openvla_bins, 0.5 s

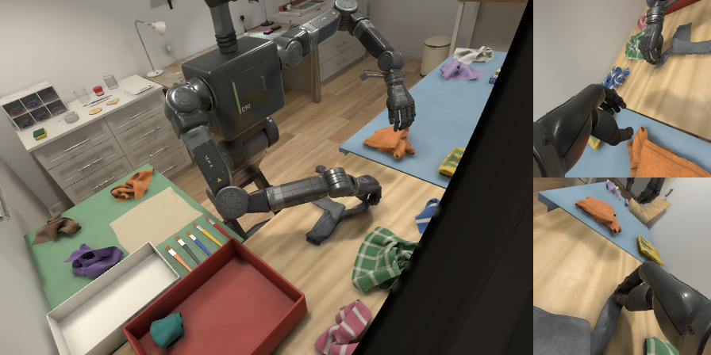R 339 73 1050, 33 65 68, 78 -60 19, 0, tips 15 42 124, 21 50 126, 4 51 126, -13 47 122, -27 48 110. L 467 -194 1123, 17 80 58, -4 -58 81, 40, tips 15 -19 124, 21 -74 126, 4 -74 125, -13 -75 122, -27 -76 109. Base. Camera 1619, -17 -75 -64

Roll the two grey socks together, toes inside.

125 128 104 139 176 166 1 128 128 128 128 128 128 128 128 128 128 128 128 128 128 128 128 128 128 128 128 128 105 128 128 128 128 128 128 128 128 128 128 128 128 128 128 128 128 128 128
